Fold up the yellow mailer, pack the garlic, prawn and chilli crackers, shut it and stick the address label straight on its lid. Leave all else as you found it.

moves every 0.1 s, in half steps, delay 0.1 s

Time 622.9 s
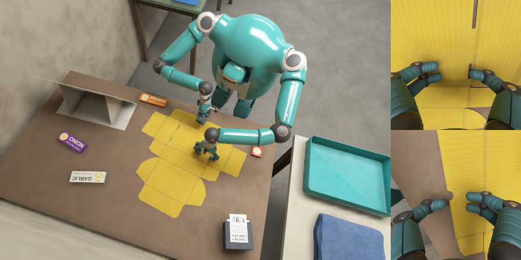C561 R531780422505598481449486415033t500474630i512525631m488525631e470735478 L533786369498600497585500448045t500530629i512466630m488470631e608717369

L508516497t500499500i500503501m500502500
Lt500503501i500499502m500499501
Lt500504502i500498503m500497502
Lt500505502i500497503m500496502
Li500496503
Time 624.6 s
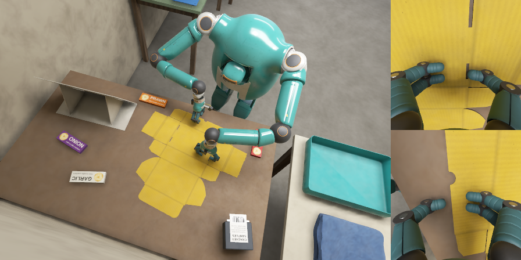C561 R523785428506598481455486412033t500474629i512525631m488525631e465733488 L534787368499600496585499447038t500528627i512473628m488473629e608717369

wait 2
R499508498
R499514498e499500498
hold
R499512498
Rt500499503m500499501
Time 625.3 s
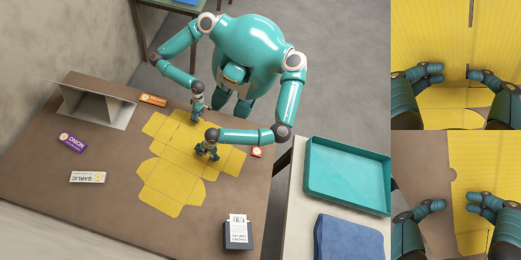C561 R522786428506598481455486412033t500475628i512525631m488525630e464732489 L534787368499600496585499447038t500528627i512473628m488473629e608717369

hold
Rt500498504
hold
R498512497t500498504
R494512487500500500500
R488510477
R484508467t500498504
R484506470t500498504m500500501
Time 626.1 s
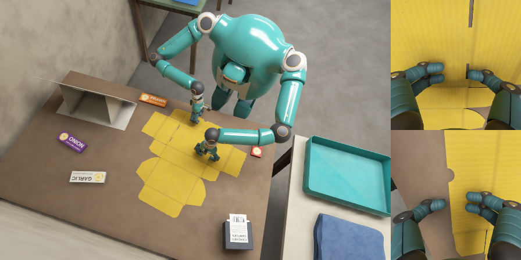C561 R522786426507598482456487411033t500474629i512525631m488524630e464732488 L534787368499600496585499447038t500528627i512473628m488473629e608717369

R489498479
R490486485t500502503
R492470484492502505500t500505501m500501500
R492454479485500507500t500508498
R488450470484500508500t500509496
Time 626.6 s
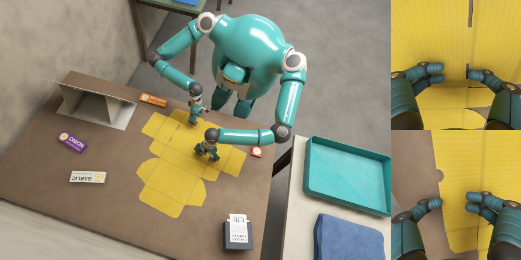C561 R519782423505598481455485412040t500467634i512525631m488524631e463730486 L534787368499600496585499447039t500529628i512473628m488473629e608717369

R484458467485500507500t500503497m500500499
R481466462487500506500t500500498
R478472457489500505500
R477480453492500505500
R476486451493500504500
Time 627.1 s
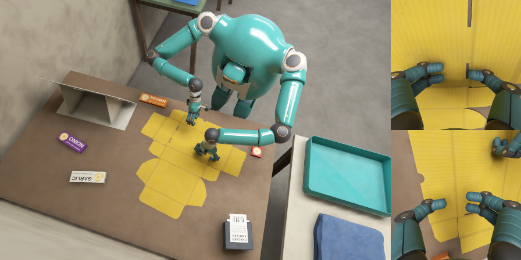C561 R515771413500595468457471415032t500475630i512525631m488524630e462725483 L534787368499600496585499447039t500529628i512473628m488473629e608717369

R476496451492500503500
R476506451490500504500e502494489
R477518453492500505500
R478526455492500505500
R480536461489500505500
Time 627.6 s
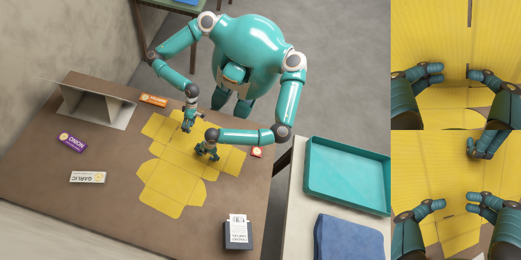C561 R507771399495592461459462417033t500475630i512525631m488524630e463724478 L534787368499600496585499447039t500529628i512473628m488473629e608717369

R482538469485500507500
R491524482
hold
R499502498
hold
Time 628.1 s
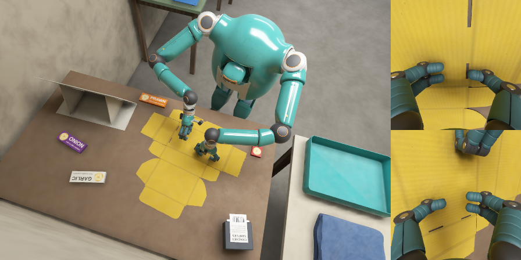C561 R504777393492588454460455420033t500475630i512525631m488524630e464727479 L534787368499600496585499447039t500529628i512473628m488473629e608717369

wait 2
R506490510t500493500i500506500m500507500
R511478521503500498500
R513470527505500497500
R515468531505500497500
R514474536506496498500i500501500
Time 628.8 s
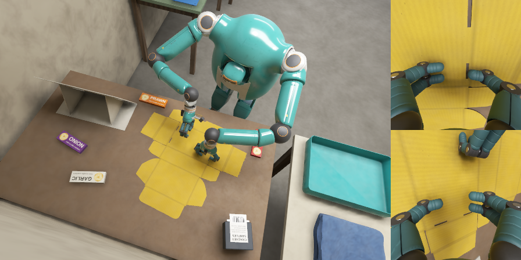C561 R507772398494589456459457419045t500468630i512530631m488531630e463725480 L534787368499600496585499447039t500529628i512473628m488473629e608717369

R510482539506490498500
R508488540504486500500
R505492542502480499500
R500494545497468499500e472474553
R496498550493454500500
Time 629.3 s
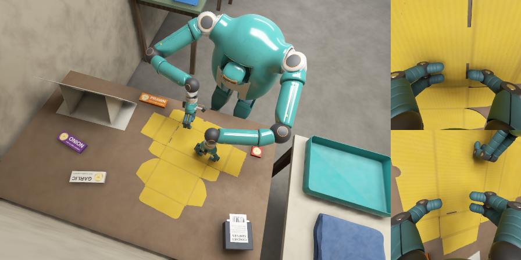C561 R510767409500591458471460413046t500468630i512531631m488531630e457720489 L534787368499600496585499447039t500529628i512473628m488473629e608717369

R491500553490442499500
R488502555487436499500
R485500552485436498500
R486502549482438497500
R483502544476442499500
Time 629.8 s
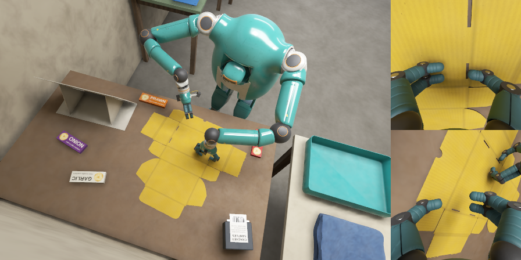C561 R508767422522586455515451414046t500468630i512531631m488531630e451711509 L534787368499600496585499447039t500529628i512473628m488473629e608717369

R480504539470448498500
R479504530470456498500
R480504524470462498500
R481504522471464499500
R481504522471464499500e513520544
